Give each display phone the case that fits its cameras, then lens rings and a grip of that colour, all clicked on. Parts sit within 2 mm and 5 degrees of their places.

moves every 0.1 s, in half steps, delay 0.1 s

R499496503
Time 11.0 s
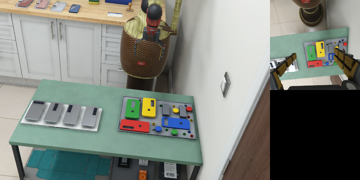C538 R539724612500600500599500486132e541589694

B503498500
B509491500
B518483500
R491500499 B526475500
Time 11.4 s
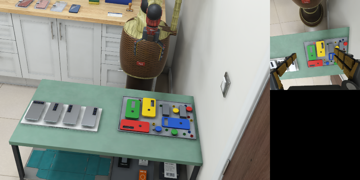C538 R536724610500600500599501486132e537589690

B533470500
B536466499
B536466499
B534468500
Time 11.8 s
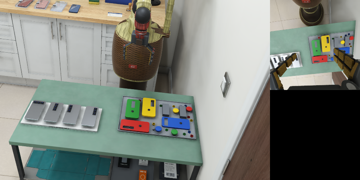C538 R522725598500600501599500486132e526589681

B529473500
B522480500
B513488500
hold
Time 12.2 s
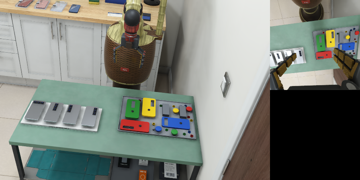C538 R510724589500600501599500486132e513589672

hold
hold
hold
hold
